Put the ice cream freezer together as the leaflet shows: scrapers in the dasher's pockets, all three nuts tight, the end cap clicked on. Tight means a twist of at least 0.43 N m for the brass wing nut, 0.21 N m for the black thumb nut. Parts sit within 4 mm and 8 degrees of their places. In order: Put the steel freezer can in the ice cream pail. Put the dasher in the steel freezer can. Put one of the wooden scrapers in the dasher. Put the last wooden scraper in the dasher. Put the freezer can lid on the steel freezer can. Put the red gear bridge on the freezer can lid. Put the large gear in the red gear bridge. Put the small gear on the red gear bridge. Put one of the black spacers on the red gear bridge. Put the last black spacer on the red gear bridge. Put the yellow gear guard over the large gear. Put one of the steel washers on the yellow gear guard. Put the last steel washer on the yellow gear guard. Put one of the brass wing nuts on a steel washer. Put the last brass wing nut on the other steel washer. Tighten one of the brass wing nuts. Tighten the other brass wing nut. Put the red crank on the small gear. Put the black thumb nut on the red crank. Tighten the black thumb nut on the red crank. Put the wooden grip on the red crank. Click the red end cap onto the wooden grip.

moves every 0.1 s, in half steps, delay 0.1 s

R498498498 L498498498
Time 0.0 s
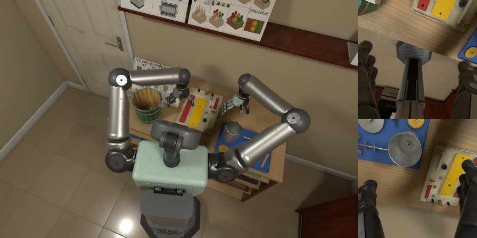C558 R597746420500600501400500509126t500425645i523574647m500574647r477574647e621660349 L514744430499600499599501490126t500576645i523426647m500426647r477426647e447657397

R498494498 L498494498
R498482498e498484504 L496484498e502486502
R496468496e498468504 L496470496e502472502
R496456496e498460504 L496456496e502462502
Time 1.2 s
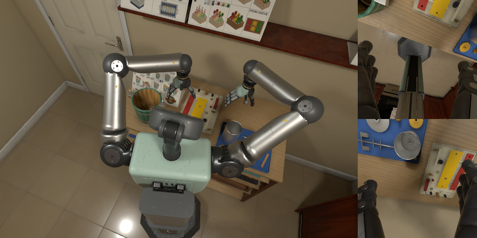C558 R597723421500600501400500509126t500425645i523574647m500574647r477574647e620639349 L514721430499600499599501490126t500576645i523426647m500426647r477426647e447636396

R498458496e498460506 L498458498e504460502
R498466496e500464508 L498466498e504464506
R498478498e502474508 L498480498e502476508
hold
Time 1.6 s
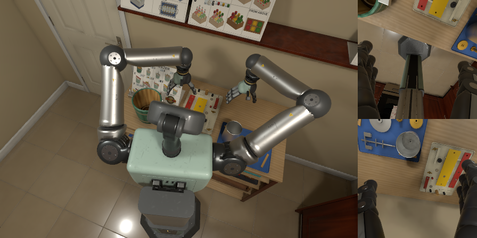C558 R598716420500600501400500509126t500425645i523574647m500574647r477574647e621631349 L514714430499600499599501490126t500576645i523426647m500426647r477426647e447628397

L496498498
hold
hold
R496496496
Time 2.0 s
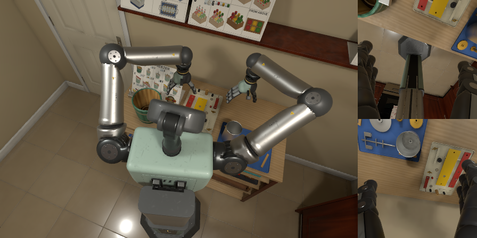C558 R598717421500600501400500509126t500425645i523574647m500574647r477574647e621631349 L514714431499600499599501490126t500576645i523426647m500426647r477426647e447628397

B500502500
B500510500
B499522499
B499535499
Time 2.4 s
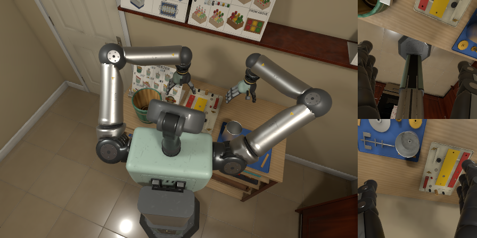C558 R595717421499600501400499510126t500425645i523574647m500574647r477574647e616631350 L512714431498600499599502490126t500576645i523426647m500426647r477426647e442628397

L482498498 B499546499
B499554498
B499559498
B499562498
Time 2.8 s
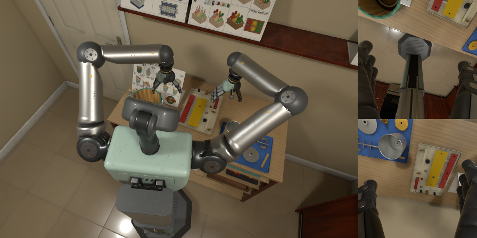C558 R570716422500600501400500510126t500425645i523574647m500574647r477574647e593631351 L486714433499600499599501489126t500576645i523426647m500426647r477426647e419627399

B499560498
B498557498
B499551499
B499544499
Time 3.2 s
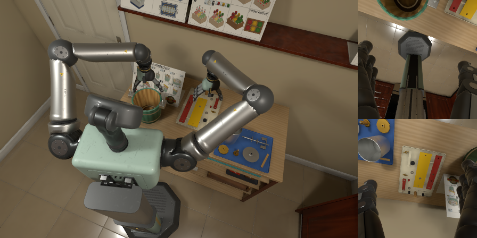C558 R546716424500600501401500511126t500425645i523574647m500574647r477574647e569631352 L463714434499600499599501489126t500576645i523426647m500426647r477426647e396628401

B499533499
B499520500
hold
hold
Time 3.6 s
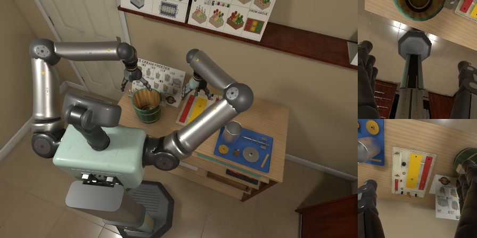C558 R534716424501600501401500511126t500425645i523574647m500574647r477574647e559631353 L451714435500600499599500489126t500576645i523426647m500426647r477426647e386628402

hold
hold
hold
hold
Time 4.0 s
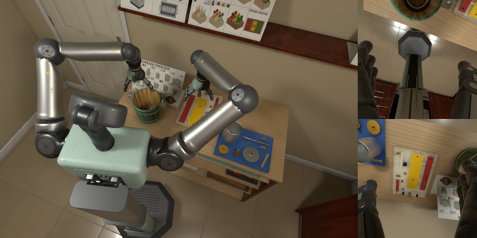C558 R538717424499600501401499511126t500425645i523574647m500574647r477574647e559631353 L455714435499600499599501488126t500576645i523426647m500426647r477426647e386628402

hold
hold
hold
hold
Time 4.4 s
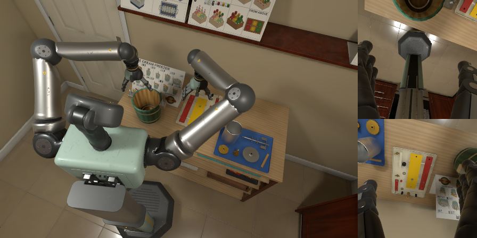C558 R536716424500600501401500511126t500425645i523574647m500574647r477574647e559631353 L453714435499600499599501489126t500576645i523426647m500426647r477426647e386628402

L476520490500498500500
L446544485
L426560481500496498500
L416568479500494498500
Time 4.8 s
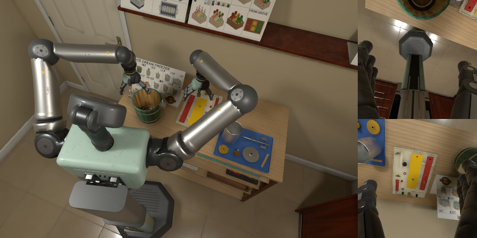C558 R537716424500600501401499511126t500425645i523574647m500574647r477574647e559631353 L445722433499600499600501490126t500576645i523426647m500426647r477426647e376631405

L414572475500496500500
L420570475500496500500
L424572475500494500500
L422572475e438534503
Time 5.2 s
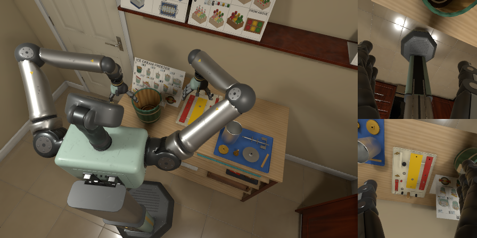C558 R536716424500600501401500511126t500425645i523574647m500574647r477574647e559631353 L426739428500600499600500494126t500576645i523426647m500426647r477426647e359639408

L418572475500496500500
L418570477502494500500
L416574477
L416574477500496500500e434558497
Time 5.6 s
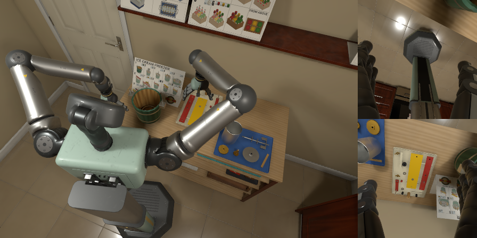C558 R537716424500600501401500511126t500425645i523574647m500574647r477574647e559631353 L409755423500600500600500497126t500576645i523426647m500426647r477426647e344648408

L418572477500494500500e426574493
L420572477500494500500e420586485
L422568477500496502500e430580479
L430560479502496502500e438574473
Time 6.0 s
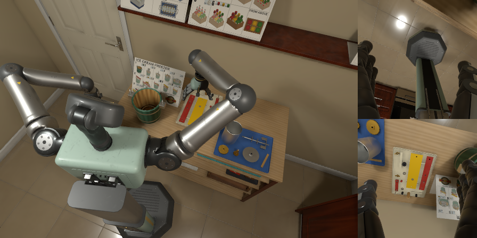C558 R536716424500600501401500511126t500425645i523574647m500574647r477574647e559631353 L391771419500600499600500501126t500576645i523426647m500426647r477426647e328665404

L452540485e456552477
L474520490
L492506496
R502500498
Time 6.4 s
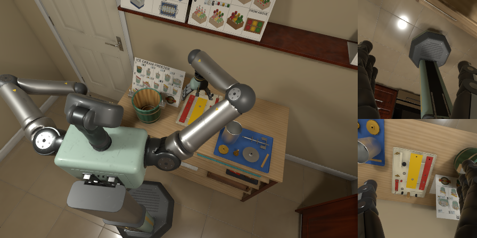C558 R536716424500600501401500511126t500425645i523574647m500574647r477574647e559631353 L384777417500600500600500502126t500576645i523426647m500426647r477426647e321672400

hold
hold
hold
hold
